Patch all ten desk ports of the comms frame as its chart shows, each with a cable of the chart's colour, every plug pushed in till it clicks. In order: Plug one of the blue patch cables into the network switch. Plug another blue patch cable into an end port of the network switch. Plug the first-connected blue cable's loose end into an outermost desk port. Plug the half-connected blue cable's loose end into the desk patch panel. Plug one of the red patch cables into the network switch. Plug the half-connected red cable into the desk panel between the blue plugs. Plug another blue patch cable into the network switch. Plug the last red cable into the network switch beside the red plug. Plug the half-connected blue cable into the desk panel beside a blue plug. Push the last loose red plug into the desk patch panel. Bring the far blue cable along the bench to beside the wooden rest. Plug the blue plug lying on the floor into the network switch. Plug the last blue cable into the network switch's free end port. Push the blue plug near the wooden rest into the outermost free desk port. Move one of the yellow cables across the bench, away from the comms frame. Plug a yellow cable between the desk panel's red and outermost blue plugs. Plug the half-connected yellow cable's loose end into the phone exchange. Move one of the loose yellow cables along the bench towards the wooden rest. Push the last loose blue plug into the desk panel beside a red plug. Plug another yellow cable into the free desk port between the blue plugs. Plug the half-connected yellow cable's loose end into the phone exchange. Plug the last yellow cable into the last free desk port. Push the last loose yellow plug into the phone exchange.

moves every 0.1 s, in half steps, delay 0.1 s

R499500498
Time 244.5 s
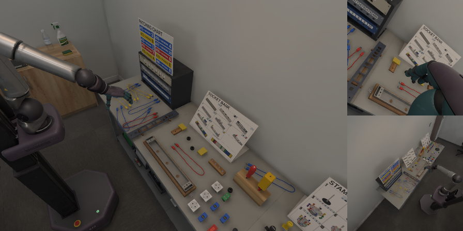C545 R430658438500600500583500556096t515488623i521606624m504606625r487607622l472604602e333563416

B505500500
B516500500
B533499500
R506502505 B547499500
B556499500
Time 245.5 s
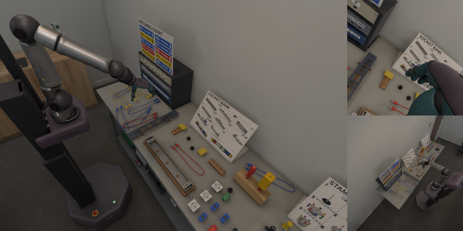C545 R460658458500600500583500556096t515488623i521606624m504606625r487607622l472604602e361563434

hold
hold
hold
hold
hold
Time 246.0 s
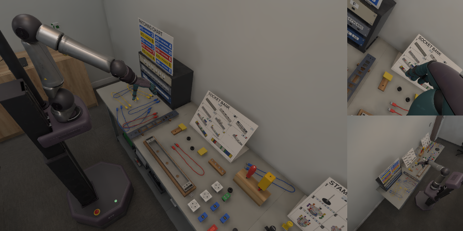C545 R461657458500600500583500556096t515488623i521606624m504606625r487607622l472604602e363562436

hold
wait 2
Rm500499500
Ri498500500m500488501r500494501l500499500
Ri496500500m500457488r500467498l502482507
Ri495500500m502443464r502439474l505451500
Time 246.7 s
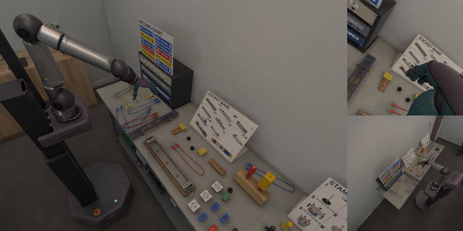C545 R461658458500600500583500556096t515488623i521606624m504603626r487605622l472604602e364563436

Rm502459455r502447453l507439474
Ri498500500m502482467r504472453l505458452
Rl503486463
Rm500498493r500499492l500500482
Rr500500498l500501496
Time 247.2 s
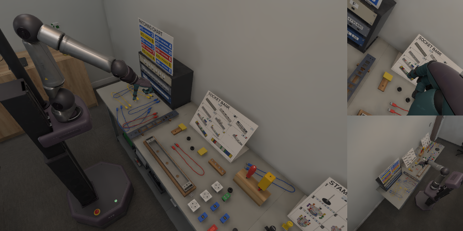C545 R461658458500600500583500556072t515488623i515605624m506544579r490539571l478538565e364563436

Rr500500498l500501497
Rr500500498
Rr500500498
Rl501500500
Rr500501499
Rr500501499e500500508
hold
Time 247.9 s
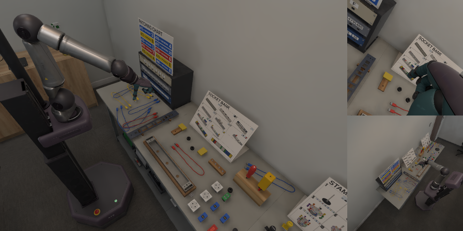C545 R461658458500600500583500556072t515488623i515606624m506543575r490540567l479539560e364563436

R500504506500502500500t500509502i500491502
R499516519503510503500t500512502i500489502
R501532537507520504500t500513501i500486501
R500548556512528505500t500510500i500489500
R500558571514534506500t500509499i500490499
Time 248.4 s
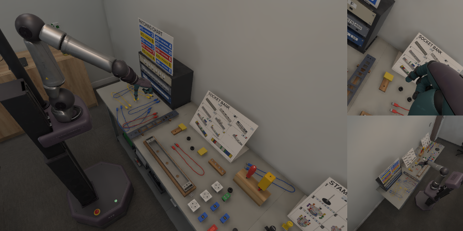C545 R461661463498600502586500550051t515501625i515591626m506543575r490540567l479539560e366563438

R500564579514538506500t500510500i500490500e543506533
R501568581514540506500t500511500i500488500e546510545
R499568584516540504500t500511500i500488500
R499568582518542503500t500509500i500488500
R499568582517542501500t500509500i500495500
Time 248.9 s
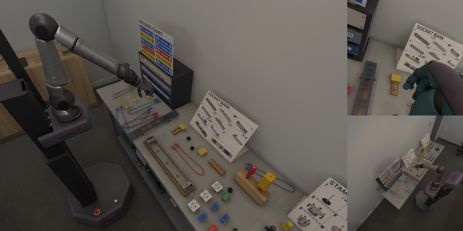C545 R462674479496599513596501527028t515516625i515575626m506543574r490540567l479539560e374564445

R499568582517542501500t500502500
R497568582516540499500t501509498i501488497m500500498r500500498l500500499
R497566582516540499500t500502499i500497499m500501500r500500499
R496568580518540497500t501513497i501489497m500500499r500500498l500500498
R497568582518540497500t499500500i499502501m500500501r500500501l500500501e520550603
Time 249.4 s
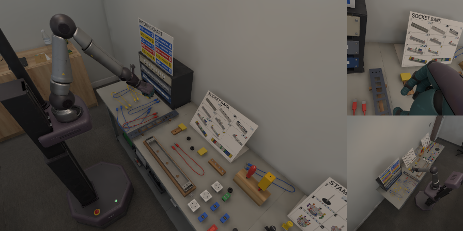C545 R462689497501597526600500496012t516526624i516563624m506543573r490540566l479539559e382570464

R497568582518540497500t500508498i500493498m500500499r500500499l500500499e515556600
R497568582515540496500t499495502i499507502m500500501r500500501l500500501e504564605
R495568583515542496500
R495570583517542493500
R495568583516540491500
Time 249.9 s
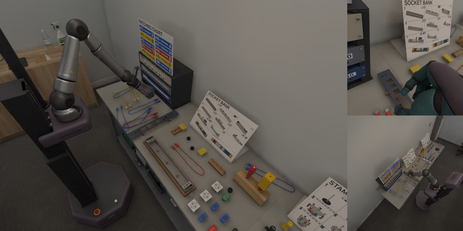C545 R462703516513593536594500467011t515528624i516565625m506543574r490540566l478539559e384582486

R497570582516540491500
R497568582514540492500
R495570583514540492500
R494572581514540490500
R493572577512538490500
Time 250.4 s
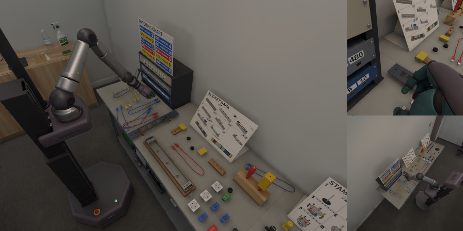C545 R462718535530587539580500440014t515526625i515567626m506543574r490540566l478539559e386600503

R495570568510534491500
R495566560510528491500
R498560549508524491500
R497550540506520492500
R497540532505516494500
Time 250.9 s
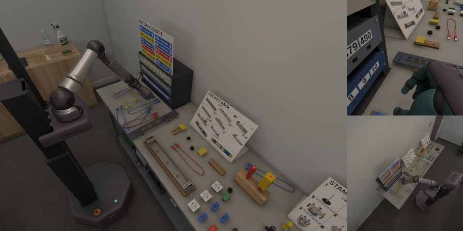C545 R462733550545581536563500422014t515526625i515567626m506543574r490540566l478539559e388620513

R498528521503510497500
R499514511
R499504504
hold
R499498498
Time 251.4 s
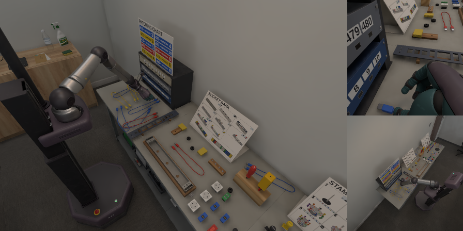C545 R462739555550580534556500417014t515526625i515567626m506543574r490540566l478539559e389629516

hold
hold
hold
R499496496
R498496494
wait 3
R509518502
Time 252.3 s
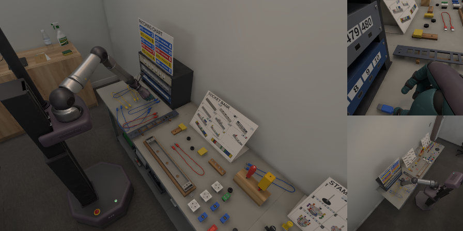C545 R461739554550580534557500418014t515526625i515567626m506543574r490540566l478539559e389628516

R516538506500498500500e505546509
R526560509500494500500
R528566511
R526560511
R524550510502498499500
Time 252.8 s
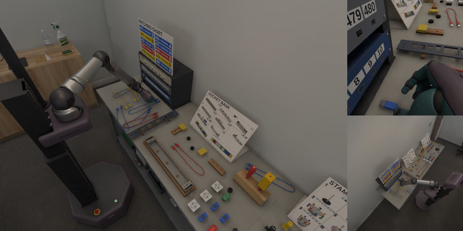C545 R465748556549580535559500419014t515526625i515567626m506543574r490540566l478539559e391637517

R517534510
R512524507
R507512504
hold
R499500498500498500500
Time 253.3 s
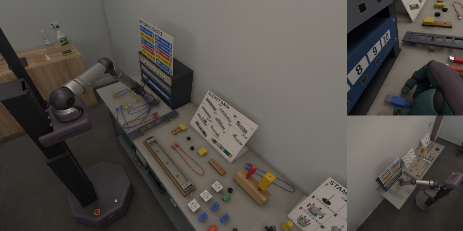C545 R469756558549579536559500419014t515526625i515567626m506543574r490540566l478539559e394647517

hold
hold
Rt499506500i500495500
hold
Rt499506500i500494500
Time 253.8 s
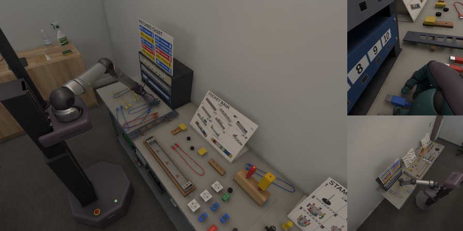C545 R469756559549579537560500420013t516527625i515566626m506543574r490540566l478539559e394647517

Rt499506500i500494500
Rt499506500i501494500
Rt499506500i501494500
Rt499505498i501495498
Rt499511496i501489496m500500497r500500498l501500498
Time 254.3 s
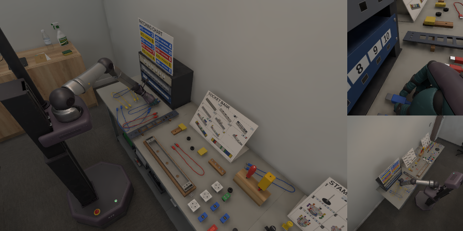C545 R469756559549579537560500420003t516533626i516559627m506543574r490540566l478539559e394647517

Rt500516494i502485494r500500497
Rt500517494m500500497r500500497l501500497
Ri503484494m500500497r500500497
Rm500500497r500500497l501500498
Rm500500497r500500497l500500498
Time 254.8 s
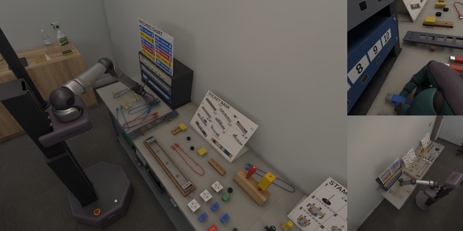C545 R469756559549579537560500420001t516535625i516558626m506544571r490540563l479539556e394647517

Rt500512496i502488496m500500497r500500497l500500498
Rt500508498i501492498m500500497l500500498
Rm500500497r500501498l500501498
R499496498m500501498
R497480497500502500500t500510497i501490496m500501498l500501499
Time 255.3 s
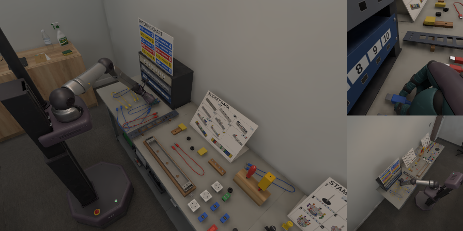C545 R469756558549579537560500420002t516534625i516559626m506544565r490540558l479540553e394647517

R493460496500504500500t500508498i501491497r500501499l500501499
R484436496500508500500i501492497
R479426498498512501500r499502499
R485430506499516502500t501509497m500500501
R496444514497516503500t501510497i501491497
